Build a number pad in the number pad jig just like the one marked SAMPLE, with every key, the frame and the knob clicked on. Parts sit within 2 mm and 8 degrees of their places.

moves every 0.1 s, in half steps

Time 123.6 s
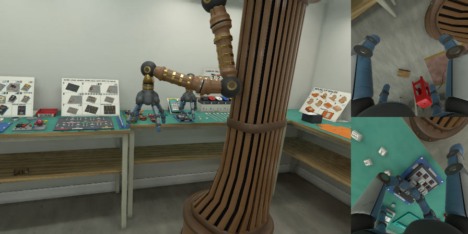C515 R532615721500600501405500468009t500486664i631500670m500515664r374500672e625542673 L468593561500600500578500562196t500610679i610500679m500390679r390500679e571537552

hold
hold
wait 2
R504504501
R503508503499500501500
R503510503
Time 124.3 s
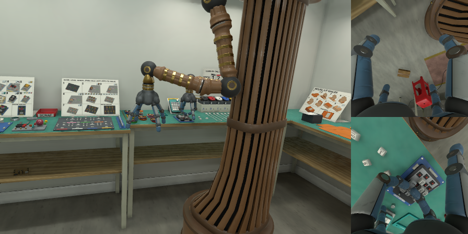C515 R532617721499600500405499468009t500486664i631500670m500515664r374500672e625542674 L468593561500600500578500562196t500610679i610500679m500390679r390500679e571537552

R503508500
R503506500
R503504500
hold
hold
Rt500502499i502500499m500497498
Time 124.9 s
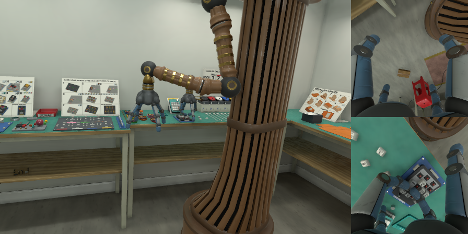C515 R532618721499600500405499468008t500487663i631500670m500514663r374500672e625542674 L468593561500600500578500562196t500610679i610500679m500390679r390500679e571537552

Rt500500499i501500500m500499500
R501498499t500499500m500501500
R504494499t500498500m500502500
R510490502501500496500t500497500m500503500
R518486504503502492500t500492500i507500495m500508500r491500494
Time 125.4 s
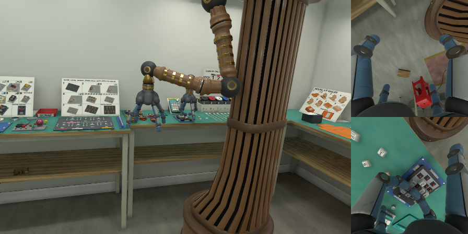C515 R533617721501600500405501468011t500485663i631500670m500516663r374500672e625542673 L468593561500600500578500562196t500610679i610500679m500390679r390500679e571537552

R525488506504500487500t500490500i511500491m500509500r486500491
R532494507506500486500i510500492r486500490e501500510
R521500505503500492500i509500492r489500492
R508506503i509500492r493500494
R503508500i509500492
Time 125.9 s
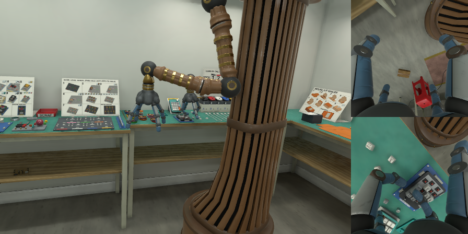C515 R539616723509600503405510469030t500475663i638500664m500524663r356500659e626542675 L468593561500600500578500562196t500610679i610500679m500390679r390500679e571537552

R503510500i507500494
R501510499i506500495r498500498
R501510499r497500497
R504510499i504500496m499502501
R506510500i502500498
